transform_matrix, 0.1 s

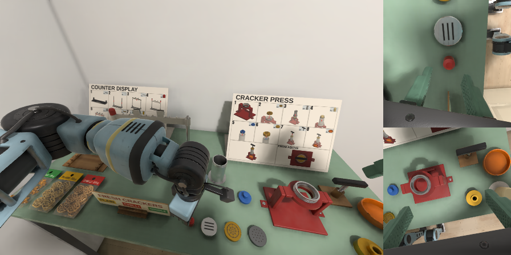R 430 -363 272, 31 0 -95, -1 -100 0, 110. L 384 47 70, 0 0 -100, -95 31 0, 45. Base. Camera 211 14 496, 80 13 -59, 17 -99 0
right matrix: 0.952 -0.005 0.305 0.430 -0.004 -1.000 -0.004 -0.363 0.305 0.002 -0.952 0.272; gripper: 0.110
left matrix: -0.309 -0.951 0.005 0.384 -0.951 0.309 0.004 0.047 -0.006 -0.003 -1.000 0.070; gripper: 0.045
base: 0.000 0.000 0.000

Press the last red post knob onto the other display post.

left matrix: -0.305 -0.952 0.004 0.384 -0.952 0.305 0.003 0.047 -0.004 -0.003 -1.000 0.071
